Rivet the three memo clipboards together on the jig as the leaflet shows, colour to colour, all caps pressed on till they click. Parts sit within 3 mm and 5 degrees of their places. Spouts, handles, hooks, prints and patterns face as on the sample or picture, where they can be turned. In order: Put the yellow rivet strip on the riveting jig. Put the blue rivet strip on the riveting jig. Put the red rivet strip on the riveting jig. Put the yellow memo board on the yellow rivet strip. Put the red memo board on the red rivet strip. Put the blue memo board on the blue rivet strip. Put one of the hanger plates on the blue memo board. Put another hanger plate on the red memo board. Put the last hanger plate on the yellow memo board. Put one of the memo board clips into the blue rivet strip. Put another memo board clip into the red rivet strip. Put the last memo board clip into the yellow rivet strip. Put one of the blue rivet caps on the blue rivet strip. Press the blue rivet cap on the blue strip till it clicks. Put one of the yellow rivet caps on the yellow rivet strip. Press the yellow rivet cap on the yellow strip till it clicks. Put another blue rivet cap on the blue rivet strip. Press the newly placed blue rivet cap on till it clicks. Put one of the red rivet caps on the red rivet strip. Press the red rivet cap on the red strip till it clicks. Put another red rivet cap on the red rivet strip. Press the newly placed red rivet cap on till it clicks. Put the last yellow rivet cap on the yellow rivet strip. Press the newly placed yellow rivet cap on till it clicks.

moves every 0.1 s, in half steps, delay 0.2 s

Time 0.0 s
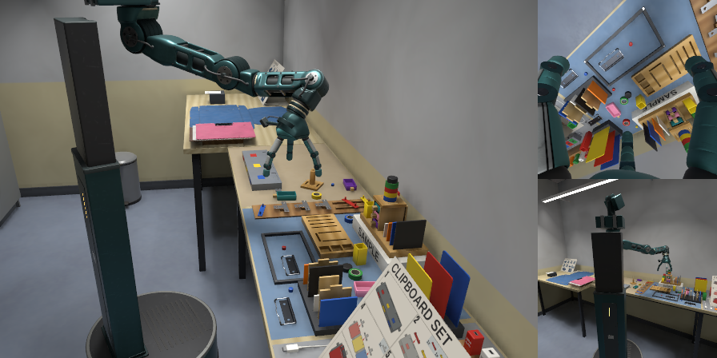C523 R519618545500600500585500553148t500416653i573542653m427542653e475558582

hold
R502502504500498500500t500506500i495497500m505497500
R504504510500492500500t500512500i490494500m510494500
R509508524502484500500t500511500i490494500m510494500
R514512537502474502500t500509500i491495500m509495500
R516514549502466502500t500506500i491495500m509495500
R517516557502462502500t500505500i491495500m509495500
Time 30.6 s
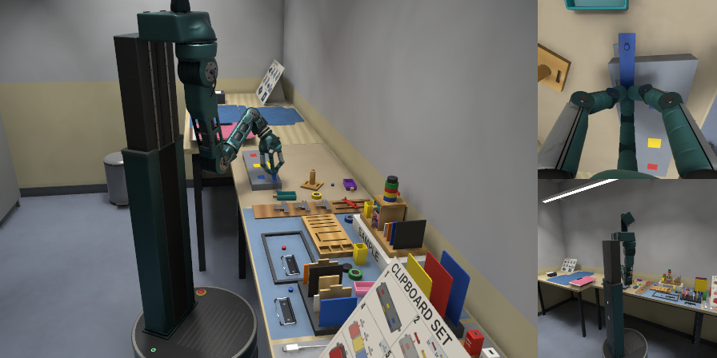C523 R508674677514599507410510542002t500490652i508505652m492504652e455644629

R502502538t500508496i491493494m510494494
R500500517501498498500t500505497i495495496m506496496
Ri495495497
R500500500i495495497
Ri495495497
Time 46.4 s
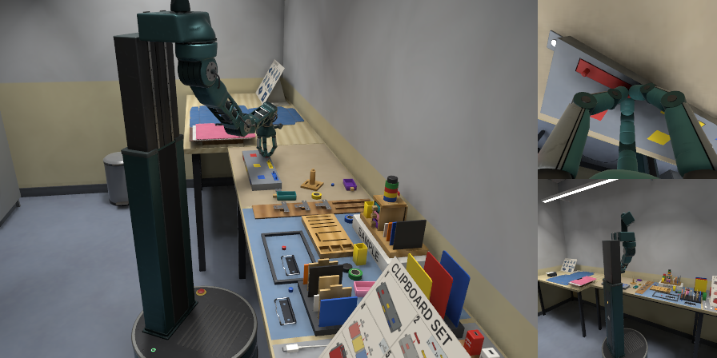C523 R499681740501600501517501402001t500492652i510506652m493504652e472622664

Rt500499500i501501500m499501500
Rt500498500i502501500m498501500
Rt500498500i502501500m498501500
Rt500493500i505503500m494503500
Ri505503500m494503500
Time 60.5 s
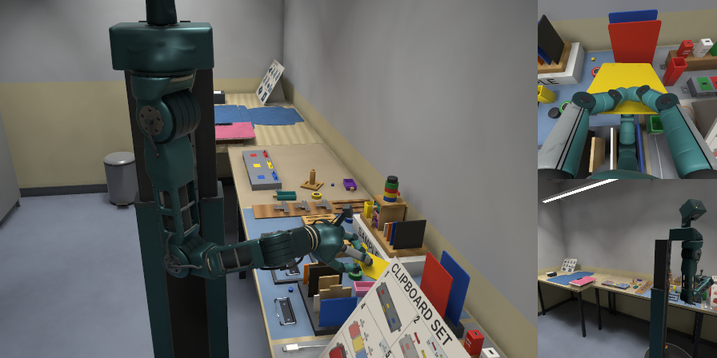C523 R557646467589545510485548414000t500494650i505503651m491505652e448647475

R477500504502504486500
R490500502
hold
hold
hold
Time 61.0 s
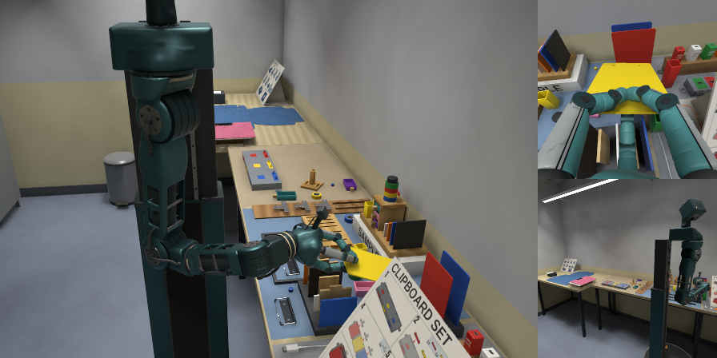C523 R553645468593537508487551415000t500494650i505503651m491505652e440646479

hold
B497500501
B493500502
B487500504
B481500506
B475500508
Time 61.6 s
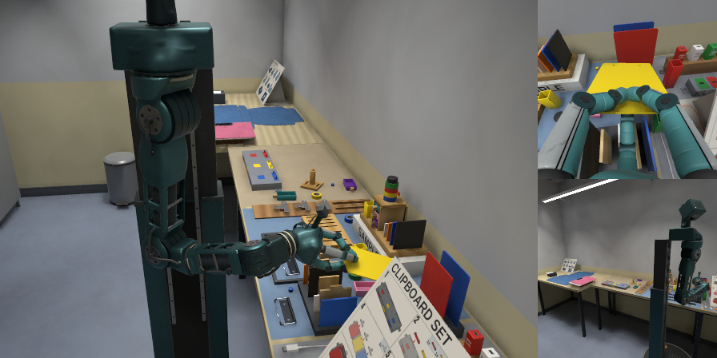C523 R552645472592537509488551415000t500494650i505503651m491505652e440646482

B470500509
B466500511
R498500501500502500500 B461500512
B456499514
B451499515
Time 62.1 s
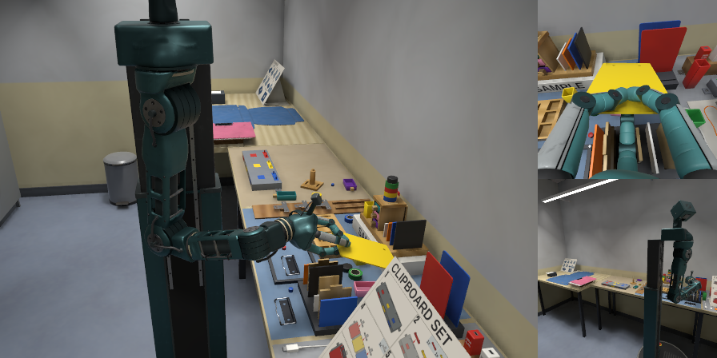C523 R550645490592537511490551414000t500494650i505503651m491505652e437646498

R500498504 B447499516
B443499516
B439499518
B436499519
B433499520
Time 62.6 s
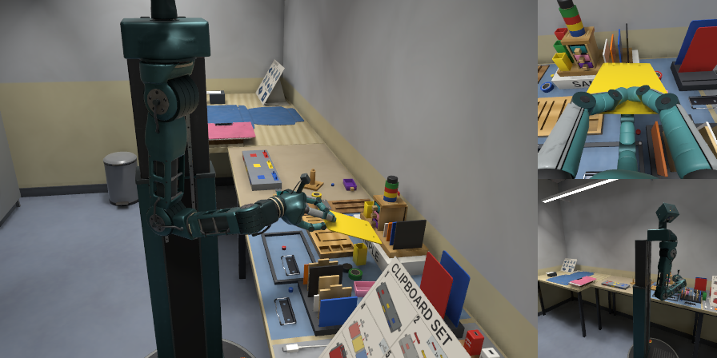C523 R544645528591537517495551414000t500494650i505503651m491505652e431646525

B430499522
B427498522
B425498523
B425498522
B424498522
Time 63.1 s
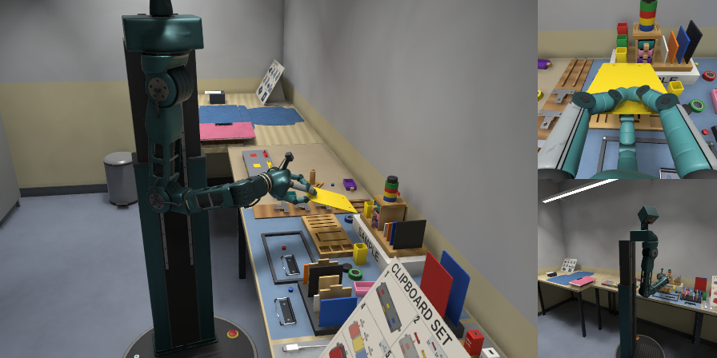C523 R534645568590537524502551414000t500494650i505503651m491505652e421646559

B423498523
B422498522
B422498522
B422498523
B423498523
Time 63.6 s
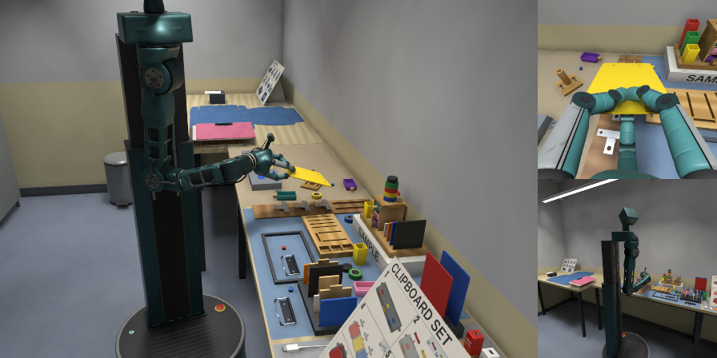C523 R519645614587537531509551414000t500494650i505503651m491505652e407646596

B425499522
B426499521
B428499522
B431498522
B434499521
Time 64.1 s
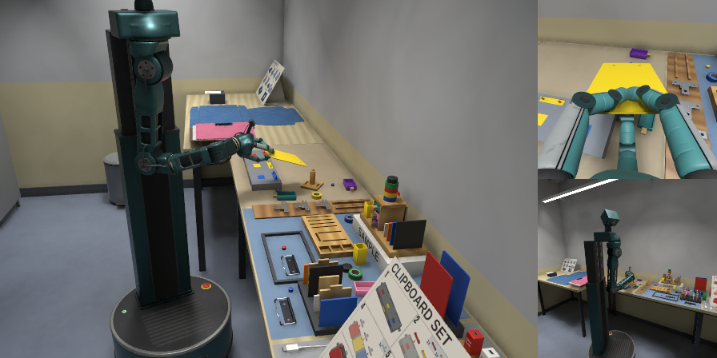C523 R500645658585537538516551415000t500494650i505503651m491505652e390646631

B437499519
B440499518
B444499518
B448499515
B452499514
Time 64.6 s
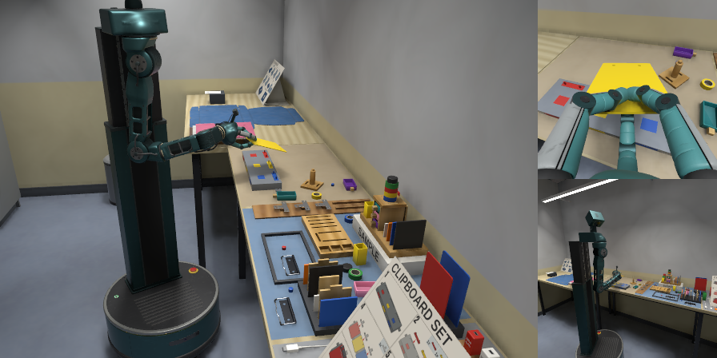C523 R482645694582537544522551417000t500494650i505503651m491505652e374646658

B457499513
B462499511
B466499509
B471500507
B477500505
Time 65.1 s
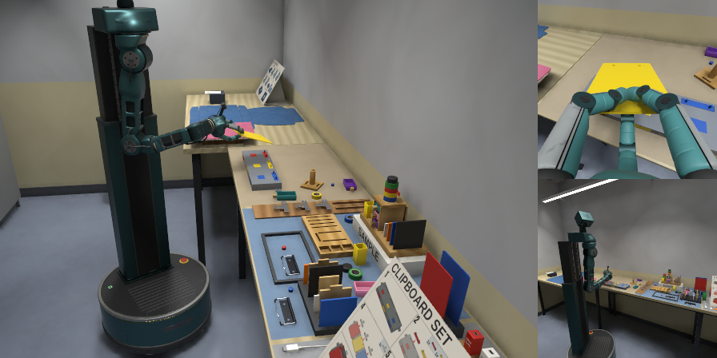C523 R468645717580537548526551418000t500494650i505503651m491505652e362646676

B483500505
B488500505
B494500504
hold
hold
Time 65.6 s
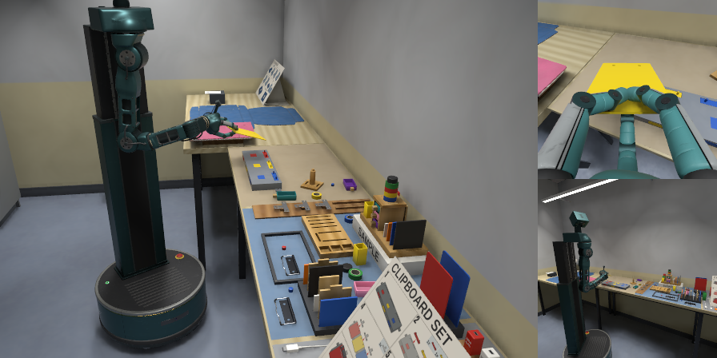C523 R463645725579537549527550418000t500494650i505503651m491505652e358646683

hold
R496508492500504498500 B500500500
R493518486500508496500
R487532471500516494500
R486544457500522490500
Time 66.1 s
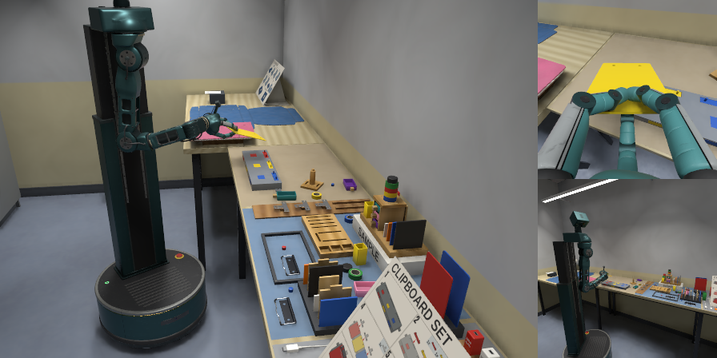C523 R463647723580536547526550417000t500494650i505503651m491505652e355645683

R481560445501528488500
R479566439501530486500
R481558447501528488500
R489534469500518492500
hold
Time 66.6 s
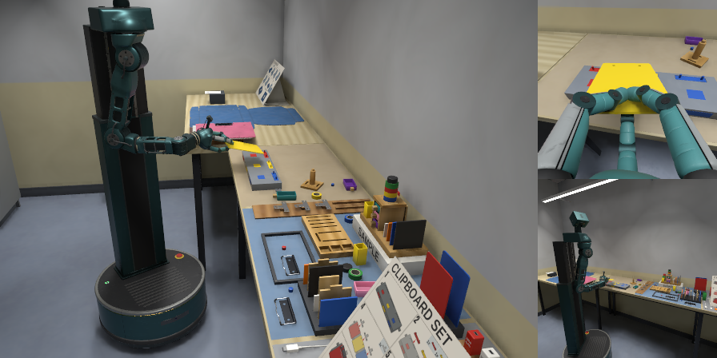C523 R458661709592527527511549414000t500494650i505503651m491505652e343642686

hold
hold
R504504500
R512508501500502498500
R524516503498504496500
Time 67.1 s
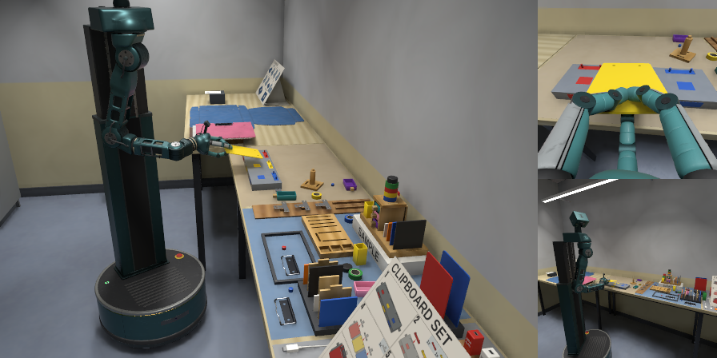C523 R458663708593526524509549413000t500494650i505503651m491505652e342642686

R532522504498506494500
R538528504500508494500
R540528504500508494500
R538528504498508494500
R534526504498506494500
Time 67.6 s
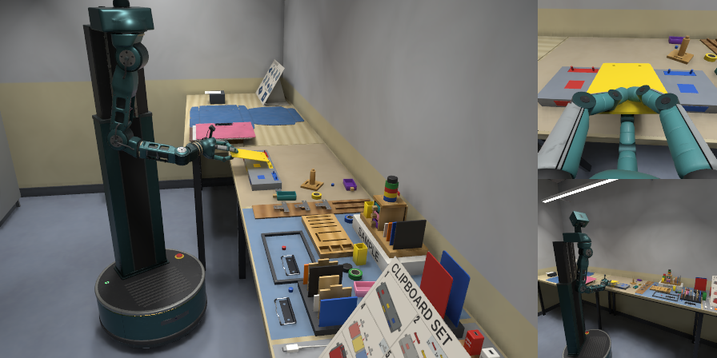C523 R467668709596522519506548413000t500494650i505503651m491505652e350644683

R526520503500504496500
R516512503500504498500
R508508500
R502508500
R500508500
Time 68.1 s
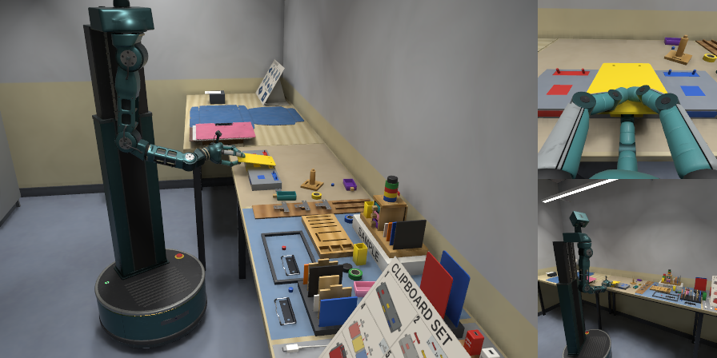C523 R473673709597519515504548412000t500494650i505503651m491505652e356646682

R498508500
R498508500
R498508500
R498510500
R498508500
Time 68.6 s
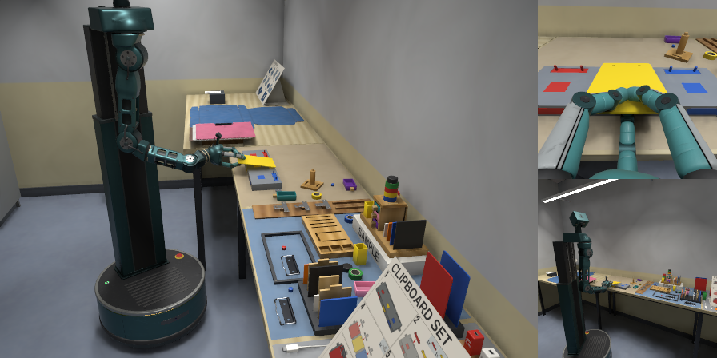C523 R472675709597519515504548412000t500494650i505503651m491505652e357646682

hold
R500502500
hold
R500500500
Rt500526481i467481467m537478465
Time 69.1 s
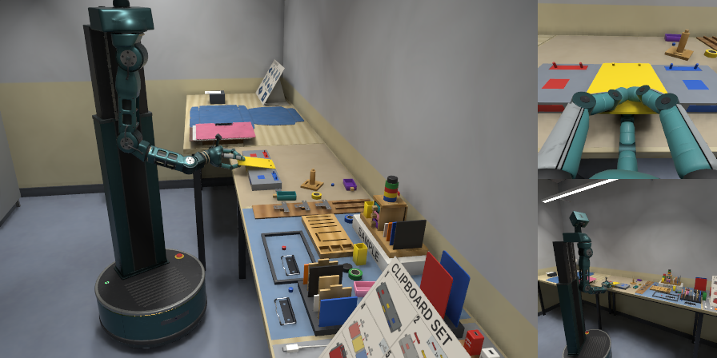C523 R472677709597519515504548412000t500494650i505503651m491505652e357646682

R500502500500500504500t500518487i476486477m529483476
R502504500497500512500t500500497i495497493m509495492
R502508502497498522500t500488502i510506501m493504500
R504512502497500528500t500486503i512507502m491505500
R504514500494500532500t500486504i513508503m491505501
R502512498494500534500t500494501i507504501m493504501
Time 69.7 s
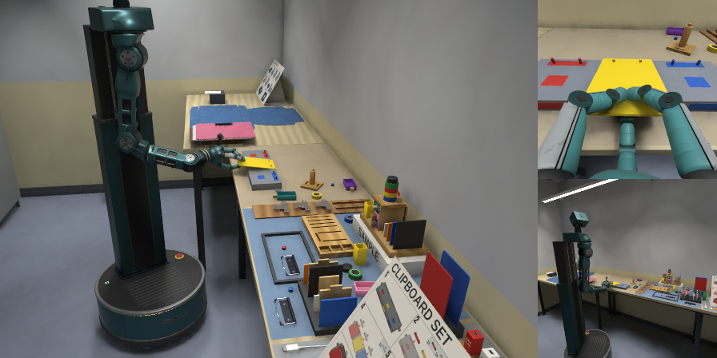C523 R473679710594532515498546411014t500484651i512507651m486508652e356646682

R492508496495500528500t500499500i502501500m495503500
R480506495497500520500m498501500
R466504494t500501500
R462502494t500501500m503498500
R468500496
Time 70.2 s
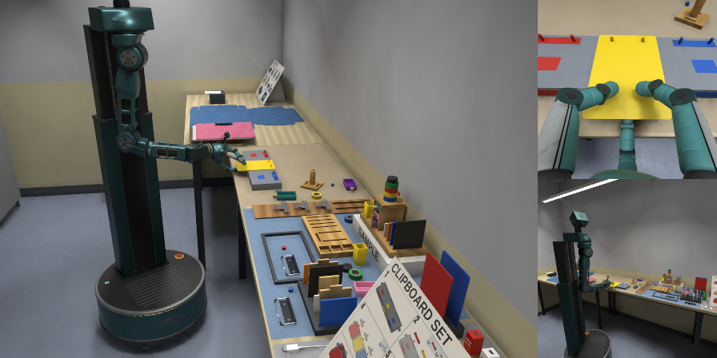C523 R469681708585551513489541410028t500479653i518511652m479512652e354645682

R478500497
hold
hold
R500500500
hold
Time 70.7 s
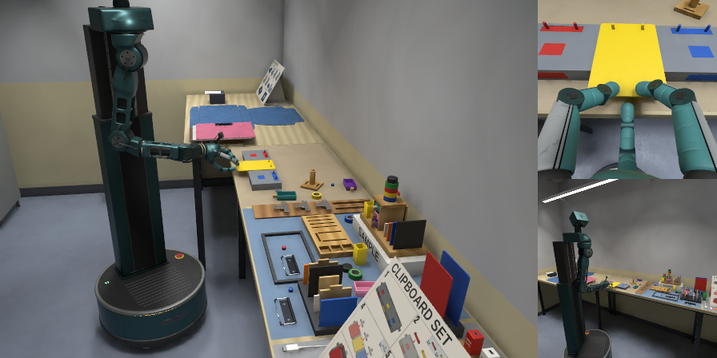C523 R464681708585551513490541410025t500480653i518510652m482510652e349644682

R498498500t500497500i502501500m498501500
R496490498500500502500t500491500i507504500m493504500
R494480498t500489500i510506500m490506500
R498466496500496508500
R508456492497490514500
R531450489497488522500
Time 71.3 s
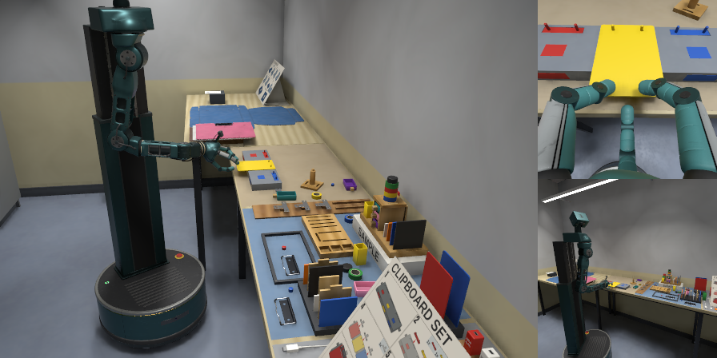C523 R463679708584552514489541410042t500470653i525515652m475514652e348644682

R549454490495486528500
R563456491492486532500
R567460491490486536500
R566458493488488535500
R564456497488488535500
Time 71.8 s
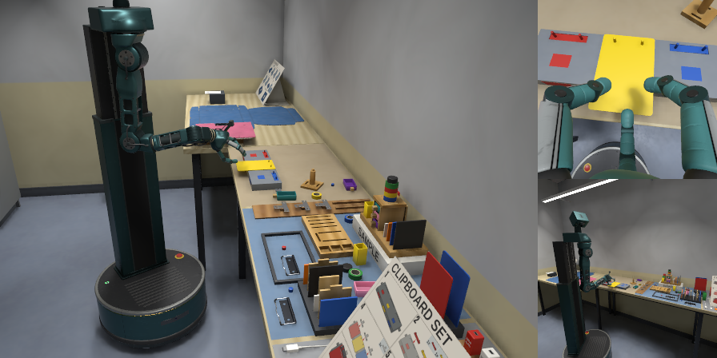C523 R473667705569570520492535407048t500468653i528516652m472516652e371647683

R560456499488490535500
R558454499488492535500
R554452499488492535500
R552448499486492535500
R548446500486494535500
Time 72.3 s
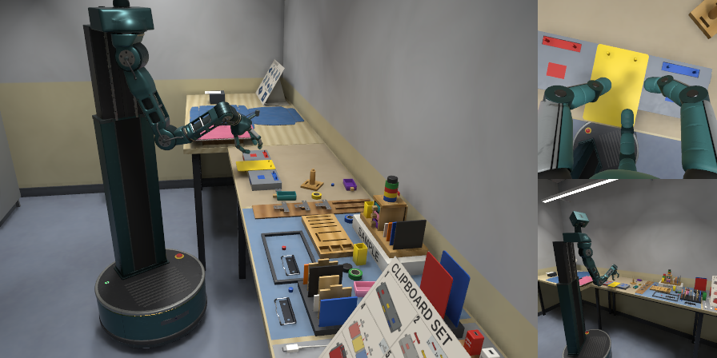C523 R490655704538591515491520402048t500468653i528516652m472516652e408637681

R546446500486494533500
R540448500486494531500
R532454502487496527500
R522466501491498520500
R512478499495498512500
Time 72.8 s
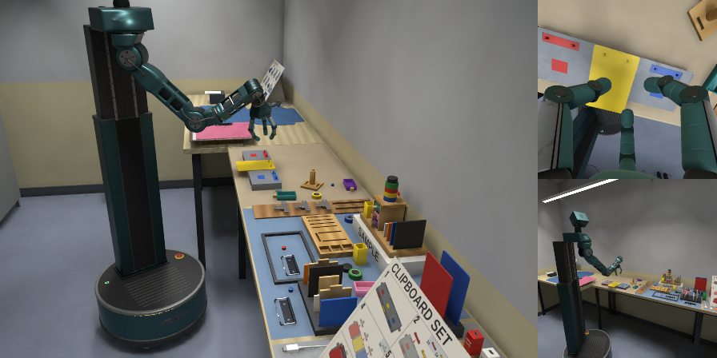C523 R500642704509599505493505400048t500468653i528516652m472516652e435617683

hold
R500496500
hold
hold
hold
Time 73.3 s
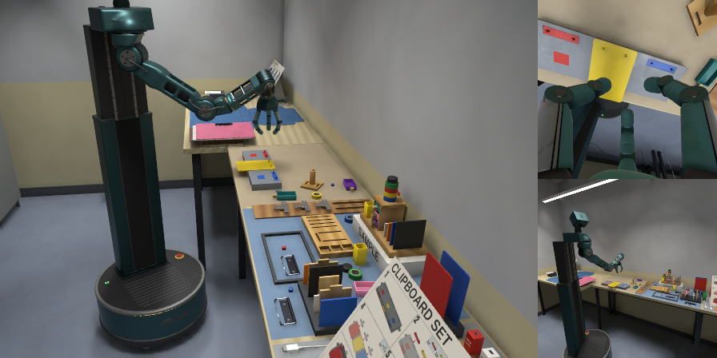C523 R501639704504600503493503400048t500468653i528516652m472516652e439612684

B503500499
B508500498
B514500497
B519500496
B525500494
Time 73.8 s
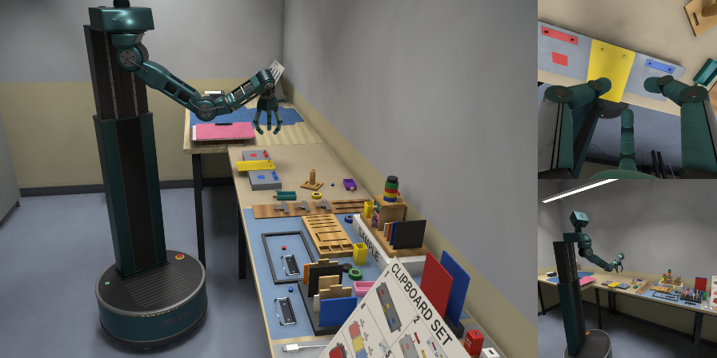C523 R503639701504600502493503400048t500468653i528516652m472516652e440612681

B531500493
B537500492
B542500491
B547500490
B551499489
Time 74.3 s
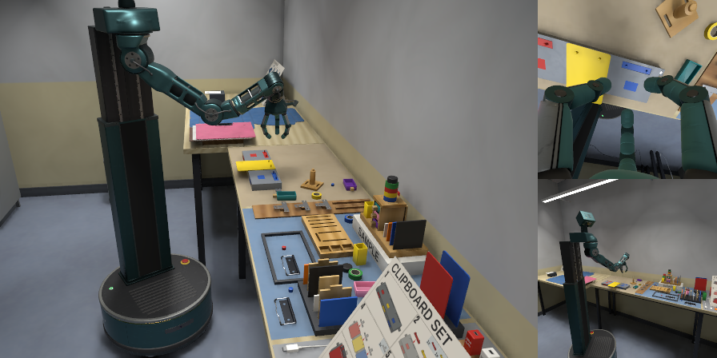C523 R513639684504600502490503400048t500468653i528516652m472516652e450612666

B555499488
B559499488
B563499488
B566499487
R502500498 B569499486
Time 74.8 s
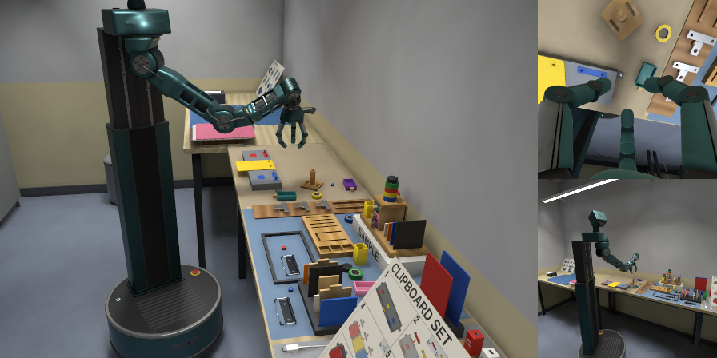C523 R529639653504600502486503401048t500468653i528516652m472516652e466612638

B571499486
B574499484
B575499484
B576499484
B577499484
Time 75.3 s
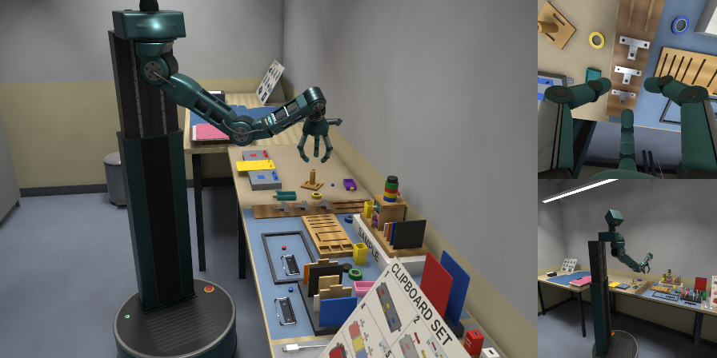C523 R549639613504600502481503402048t500468653i528516652m472516652e484611601

B578499484
B578499484
B577499484
B576499484
B574499484
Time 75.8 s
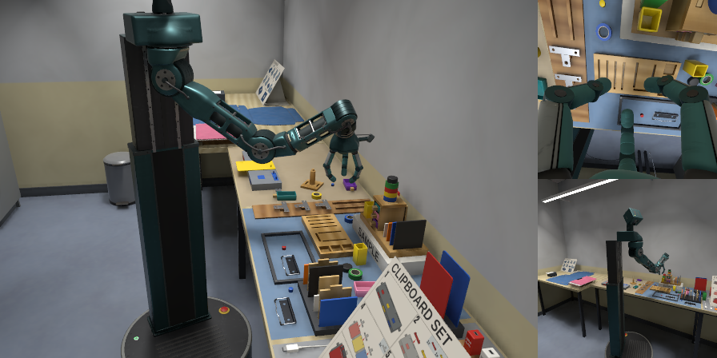C523 R567639569504600502475503403048t500468653i528516652m472516652e502611561

B572499485
B570499485
B567499486
B564499486
B560499487
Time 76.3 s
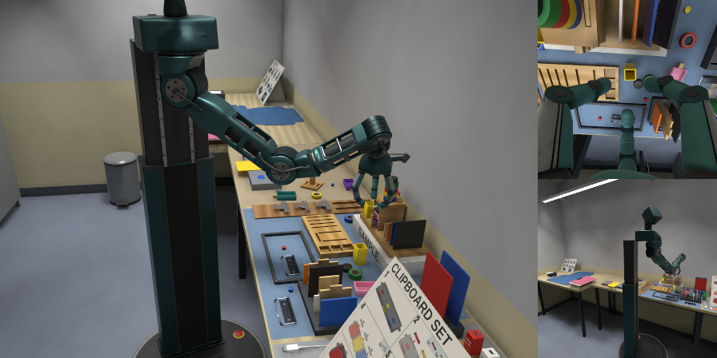C523 R581640528505600502470503405048t500468653i528516652m472516652e515611523

B556499489
B552499490
B548499491
B543499492
B538499493
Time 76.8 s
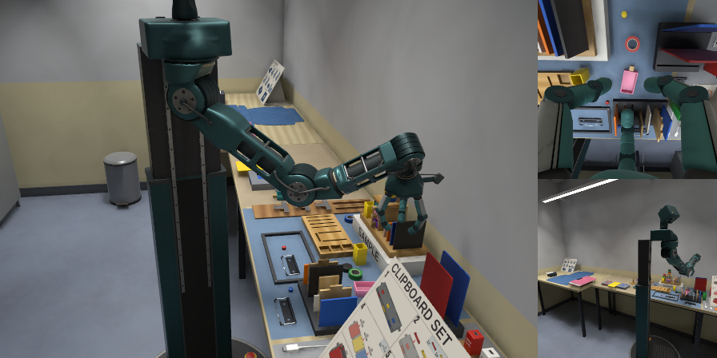C523 R591640492505600502465503406048t500468653i528516652m472516652e525611493

B533499494
B527500496
B521500498
B515500497
B510500497
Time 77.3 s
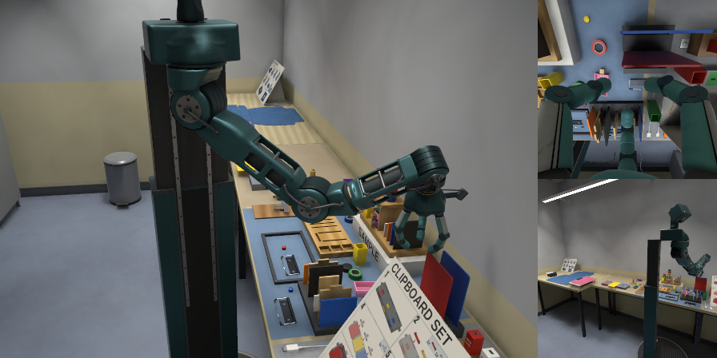C523 R596640476505600502464503407048t500468653i528516652m472516652e530611477

hold
hold
hold
hold
hold
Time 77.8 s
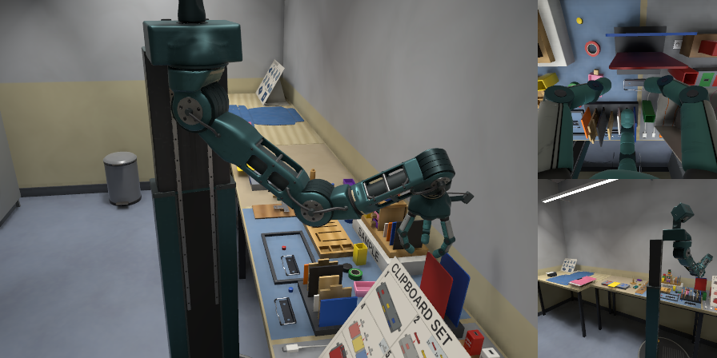C523 R596639474505600501463503407048t500468653i528516652m472516652e530611474

hold
R517502487499498502500
R533502475499496504500
R539502469498496507500
R535504470498498507500
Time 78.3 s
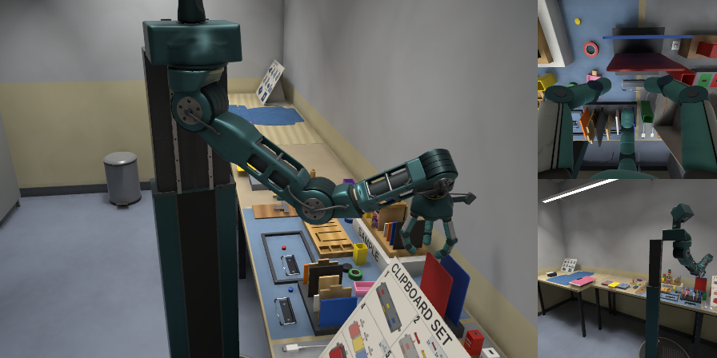C523 R599640471503600501464502407048t500468653i528516652m472516652e533607473

R522502482
R509500494
hold
hold
R498500501500498500500
